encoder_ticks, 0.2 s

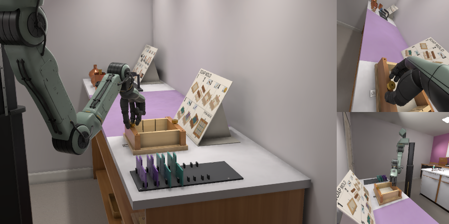R joints -92 20 107 2 -90 -4, 33 591 99, 1 0 -100, -11 99 0, 41, tips 20 26 149, 31 86 150, 8 87 150, -14 48 80. Torso joints 686. Base. Camera 984 -833 559, -46 85 -24, 88 48 -1
1001,2278,3268,2073,1019,2002,41,20,26,149,31,86,150,8,87,150,-14,48,80,686,0,0,2048

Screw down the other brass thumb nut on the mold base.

1024,2284,3258,2135,1014,1928,40,20,28,149,31,89,150,8,82,150,-14,48,80,686,0,0,2048
